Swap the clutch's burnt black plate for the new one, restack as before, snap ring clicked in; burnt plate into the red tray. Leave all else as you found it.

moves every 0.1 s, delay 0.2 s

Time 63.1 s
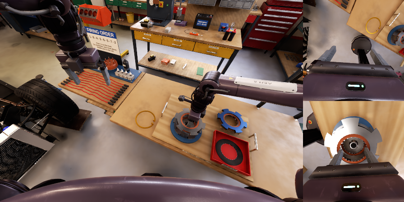C552 R559648326500600500544500590068e612551284 L446577331500600500600500496110e403501269

R499499499
R499500499500499500500
R499501499
R499502499
R500502499
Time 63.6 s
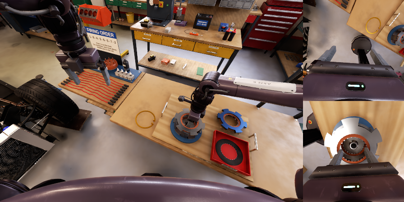C552 R559648327500600499543501590068e612551284 L446577331500600500600500496110e403501269

R500502499
hold
hold
hold
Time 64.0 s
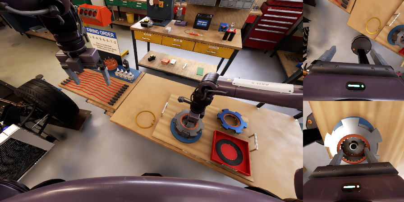C552 R559650327500600499543501590068e612552284 L446577331500600500600500496110e403501269

hold
R501499499
hold
R500500498
R500501499
R500502499
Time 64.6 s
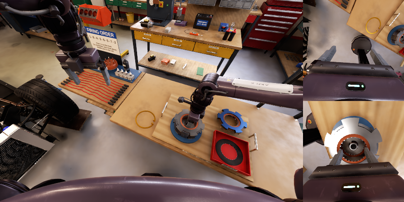C552 R559650327500600499543501590068e612552284 L446577331500600500600500496110e403501269

R500503499
R499503498e497500503
R499503498e497500504
R500503499e497500502
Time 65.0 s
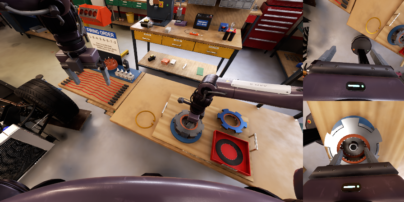C552 R559652327500600499543501590068e612553284 L446577331500600500600500496110e403501269

R500503499
R500503499
R500503499
R500503499
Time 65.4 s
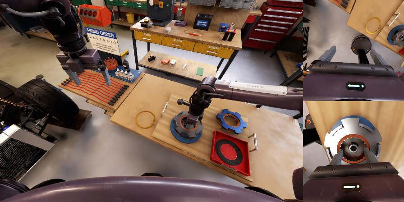C552 R559655327500600499543501590068e611554285 L446578331500600500600500496110e402501269

R500503498
R500503498
R500503499
R500503499
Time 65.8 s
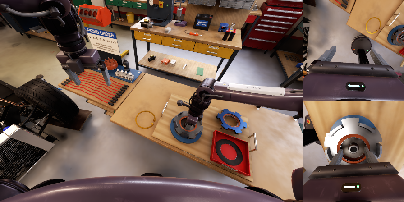C552 R559657327500600499543501590068e611555285 L446578331500600500600500496110e402501269

R500503499
R499503499
R499502499
hold
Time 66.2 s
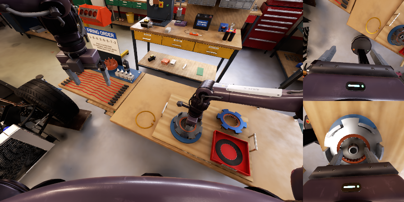C552 R559659327500600499543501590068e610556285 L446578331500600500600500496110e402501269

hold
R500499498500500500490
R500499498500500500490
R500499498500500500490
hold
R500499499500500500497
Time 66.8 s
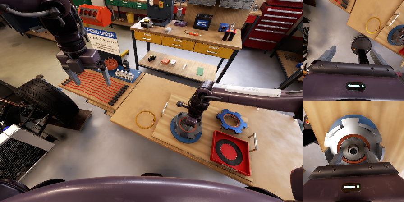C552 R559660327500600500543500590068e610556286 L446578331500600500600500496110e402501269

hold
R500496499
R500489499
R503480499
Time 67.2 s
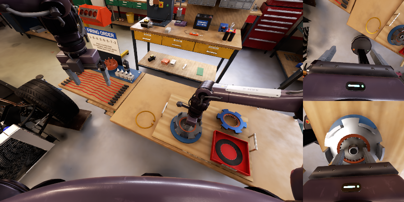C552 R559659327500600500543500590056e610556286 L446578331500600500600500496110e402501269

R509471500
R521472502500500500496
R536481504
R546490505e515493481
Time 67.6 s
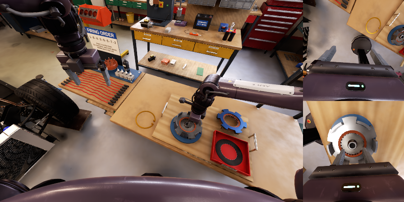C552 R562650327500600500543500590051e613553283 L446578331500600500600500496110e403501269

R551496506e514495481
R551499506e513499482
R551501506e510500485
R551504506e507501489
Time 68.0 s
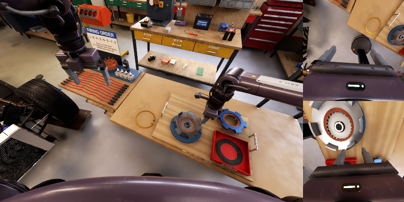C552 R582645330500600500543500590051e620549274 L446577331500600500600500496110e403501269

R551507506e505503492
R549510506e502503497
R549512507e501504501
R548513506e498505505
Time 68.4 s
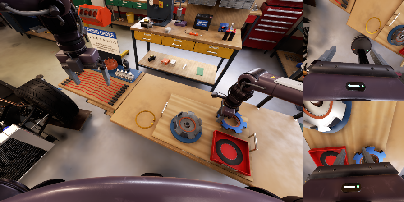C552 R605648333499600499543501590051e624549268 L446577331500600500600500496110e402501269

R546514505e495505509
R540514505
R532513504
R521511502
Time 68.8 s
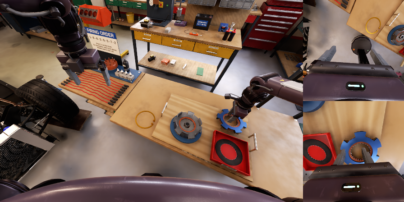C552 R626655336499600499543501590051e623552268 L446578331500600500600500496110e402501269

R511508500
R503505500
R501501499
hold
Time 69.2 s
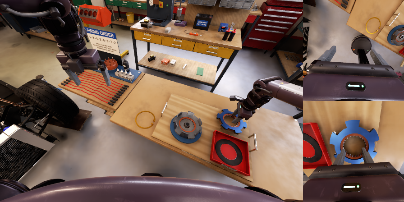C552 R635660337500600500543501590051e621555272 L446578331500600500600500496110e402501269

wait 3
R498499499
hold
hold
R498498499
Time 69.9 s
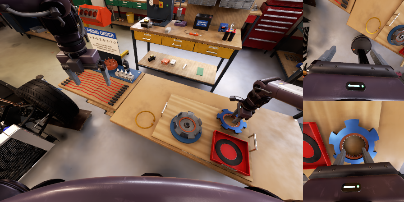C552 R635661337500600500543500590051e621556272 L446578331500600500600500496110e402501269

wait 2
R499504499
R500509500
R500515500500501500500
R499518500
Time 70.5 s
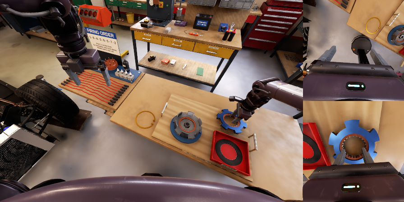C552 R635662337500600499543501590051e621556272 L446578331500600500600500496110e402501270

R499516499
R499509499
R499504498
R499501498501500500522
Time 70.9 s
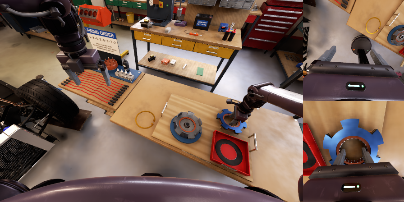C552 R635670337500600499543501590051e618561275 L446578331500600500600500496110e402501269

R499500499
R499500499
hold
R499499498
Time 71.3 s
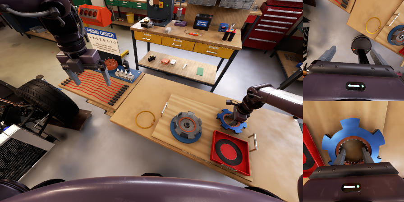C552 R635671338499600500543500590051e618561275 L446578331500600500600500496110e402501269

hold
hold
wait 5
R499495498
R499489498
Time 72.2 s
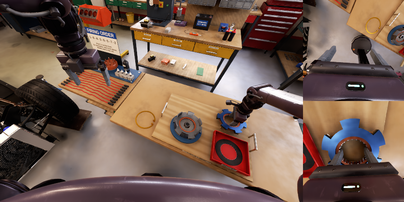C552 R635671337499600500543500590066e618561275 L446578331500600500600500496110e402501269

R499478499
R497468501
R493463499
R487464497
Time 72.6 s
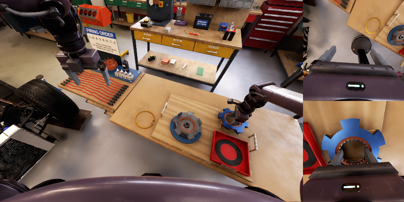C552 R635666337499600500543500590066e619559273 L445578331500600500600500496110e401501268

R477468497
R468473495e503487496 Le504500504
R459478494
R452481492
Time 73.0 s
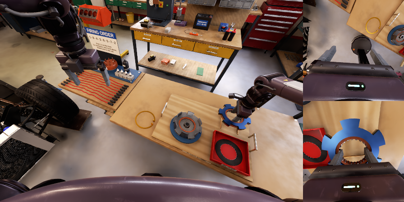C552 R626652336500600500544500590066e623552267 L445578331500600500600500496110e401501269

R447482491
R446484491
R447488492
R447491492e490495516
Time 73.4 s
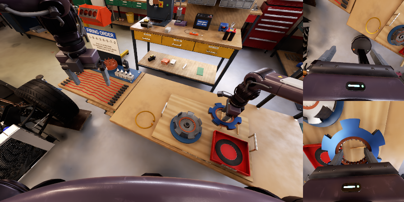C552 R607647333500600500544500590066e624550266 L445578331500600500600500496110e402501269

R446492492
R446491492
R447492490
R449492491
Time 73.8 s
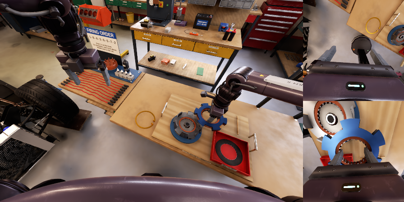C552 R584645330500600500544500590066e621549271 L446578331500600500600500496110e402501269

R456495492
R465497494e483497519
R475501495
R485504497
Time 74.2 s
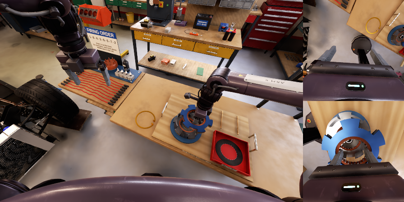C552 R564644328500600500544500590066e616549279 L446578331500600500600500496110e402501269

R493506497
R499504498
R501501498
hold
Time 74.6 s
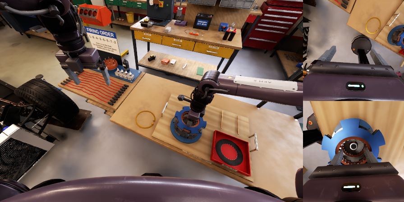C552 R558647327500600500544500590066e612550284 L446577331500600500600500496110e403501269

hold
hold
hold
hold
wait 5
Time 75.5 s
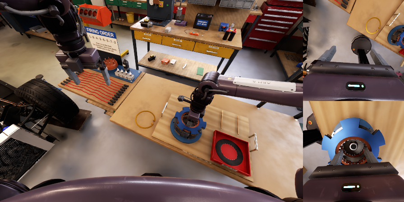C552 R558648327499600500543500590066e611550284 L446577331500600500600500496110e402501269

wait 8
R499496499
R499497499
R499499499
R500499498
R500499498
R499499498
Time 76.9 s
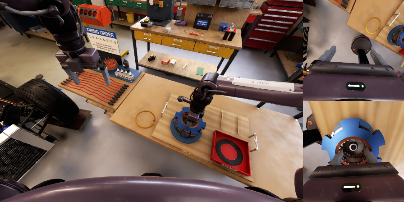C552 R558649327499600500543500590066e611551284 L446577331500600500600500496110e402501269

hold
hold
R500495499
hold
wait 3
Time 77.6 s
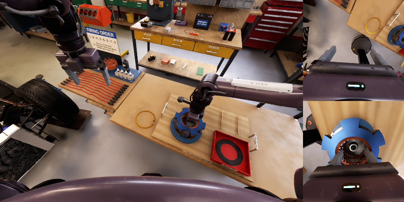C552 R558650327499600500543500590066e611551284 L446577331500600500600500496110e402501269

hold
R500496498
R500497498
R499498498
R499498498
R500499498
R500500499
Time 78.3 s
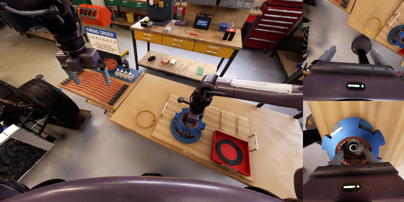C552 R558651327499600500543500590066e611552284 L446577331500600500600500496110e402501269

R500500499
R499500499
R499502498
R499504498
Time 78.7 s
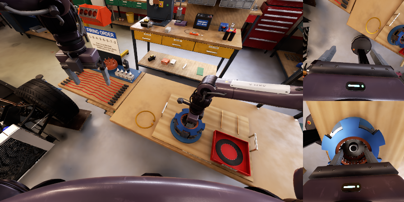C552 R558652327500600500543500590066e611552285 L446577331500600500600500496110e402501269

R500507498
R500500499
hold
hold
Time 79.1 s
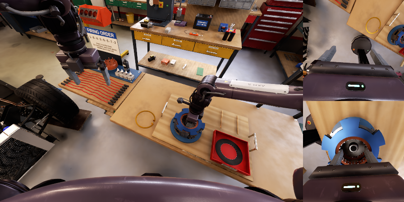C552 R558652328499600500543500590066e611553286 L446577332500600500600500496110e403501270

hold
hold
hold
hold
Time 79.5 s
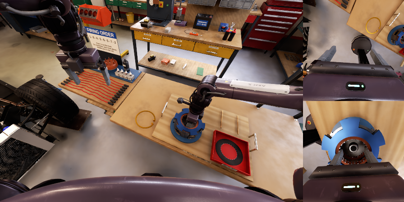C552 R558652327499600500543500590066e611553285 L446577331500600500600500496110e403501270

hold
R499498498
R500496498500500499500
R500494498
R500493499
R499493499
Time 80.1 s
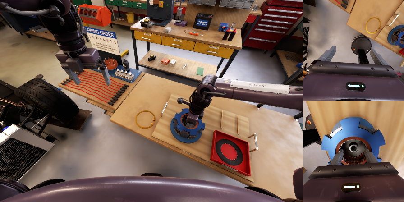C552 R558652326500600500543500590066e611552284 L446577331500600500600500496110e403501269

hold
hold
hold
hold
hold
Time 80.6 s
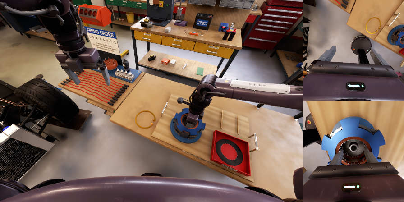C552 R558652327500600500543500590066e611552285 L446577331500600500600500496110e402501269

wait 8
R498496498
hold
hold
hold
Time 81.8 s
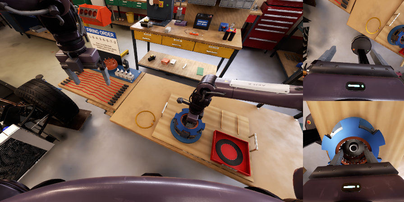C552 R558652327500600500543500590066e611552285 L446577331500600500600500496110e402501269

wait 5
R499497499
R499498499
R500499499
R500499499
R500500498
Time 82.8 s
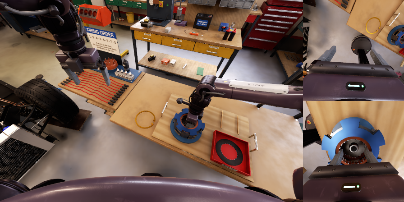C552 R558652327500600500543500590066e610553285 L446577331500600500600500496110e402501269

R500500498
R500500499
R500500499
R500500499
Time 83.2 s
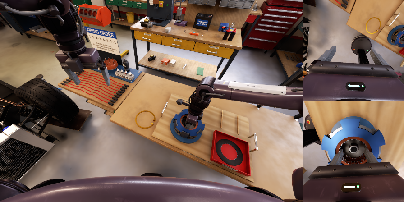C552 R558655327500600500543500590066e610554285 L446577331500600500600500496110e402501269

R499500499
R499501498
R500501498
R500500499
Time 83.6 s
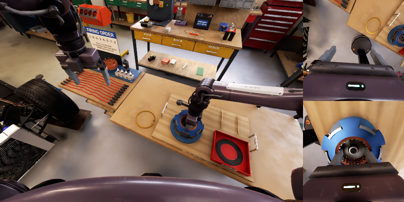C552 R558657327500600500543500590066e610555285 L446577331500600500600500496110e402501269

R500500499
hold
hold
hold
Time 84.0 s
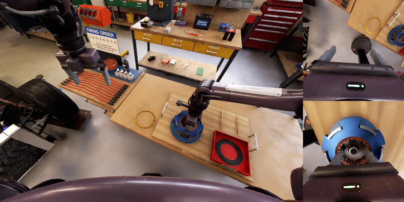C552 R558658327500600500543500590066e610556286 L446577331500600500600500496110e403501269

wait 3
R500500499500500500490
R500500499500500500490
R500500499500500500490
hold
hold
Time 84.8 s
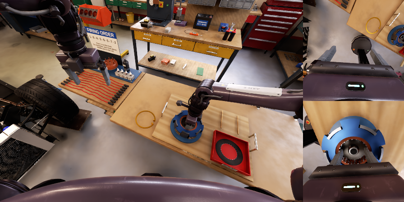C552 R558658327500600500543500590066e610555286 L446577331500600500600500496110e403501269

hold
R500497498
R500491498
R499484499
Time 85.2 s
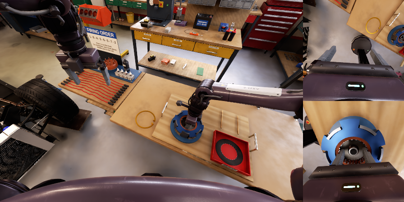C552 R558658327500600500543500590056e610556286 L446577331500600500600500496110e403501269

R495477500
R488473501500500500489
R473479505e482490516
R459488508500501499500e466486527
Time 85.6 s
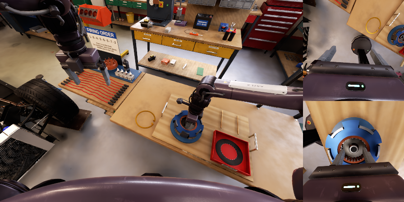C552 R557652327500600500543500590056e611553285 L446577331500600500600500496110e403501269

R451495510e457489530
R449498510e458498526
R450500510500501500500e456504523
R451502509e454505520
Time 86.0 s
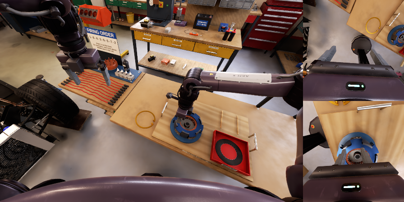C552 R541646331501600500544500590045e598548295 L446578331500600500600500496110e403501269

R452507509
R455514508500501501500
R461524507
R471531505
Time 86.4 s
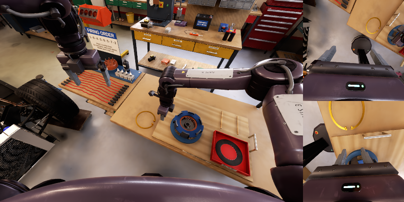C552 R519648336501600500545500589045e579551304 L446578331500600500600500496110e403501269

R485532503
R496528501
R500519499
R502511498
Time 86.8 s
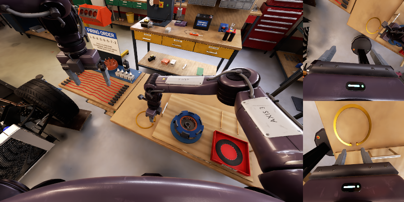C552 R506661339500600499546501589045e564560306 L446578331500600500600500496110e403501269

R501504499
hold
hold
hold
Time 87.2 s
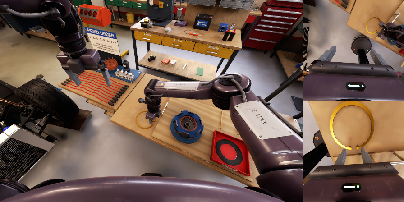C552 R505667339500600500546500589045e562564306 L446578331500600500600500496110e403501269

hold
hold
R503499499
R504500499
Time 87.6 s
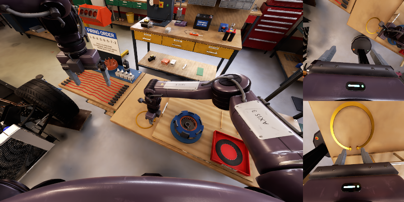C552 R505667339500600500546500589045e562564306 L446578331500600500600500496110e403501269

hold
hold
R501502498
R501505498
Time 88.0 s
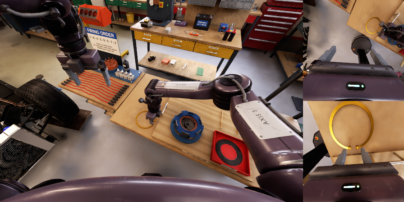C552 R506667339500600500546500589045e563564306 L446578331500600500600500496110e403501269

R501510498
R501512498
R501510499
R501506499501501500460
